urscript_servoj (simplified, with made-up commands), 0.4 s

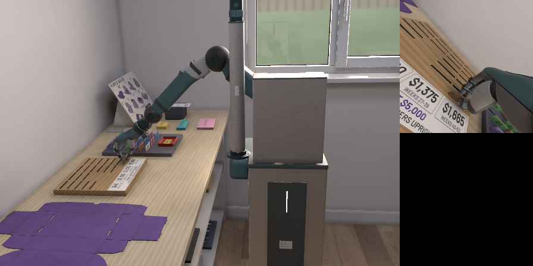R joints -84 42 93 0 -6, 117 669 46, 8 13 -99, 2 99 14, 9, tips 15 34 124, 24 57 126, 7 58 125. Torso joints 532. Base. Camera -1532 89 698, 94 14 -31, 14 -99 -4
servoj([-1.4685, 0.7323, 1.6276, -0.0034, -0.1044])
rq_move(232)
set_thumb([0.015, 0.034, 0.124])
set_index([0.024, 0.057, 0.126])
set_middle([0.007, 0.058, 0.125])
set_torso([0.532])
set_base([0.000, 0.000, 0.0000])

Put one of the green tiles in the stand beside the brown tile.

servoj([-1.4686, 0.7123, 1.6267, 0.0168, -0.1043])
rq_move(230)
set_thumb([0.016, 0.035, 0.124])
set_index([0.024, 0.060, 0.126])
set_middle([0.007, 0.059, 0.125])
set_base([0.000, 0.000, -0.0005])
